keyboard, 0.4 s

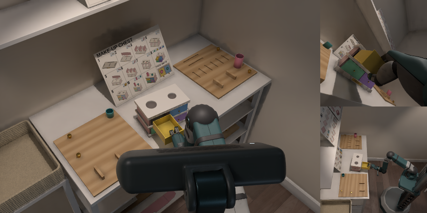R 63 1118 869, -17 58 80, -16 -81 56, 3, tips 17 41 121, 22 60 122, 4 56 114. Base. Camera 1980, 0 73 69, 100 0 0

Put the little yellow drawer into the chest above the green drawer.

> a7 r1 w14 q1 x3
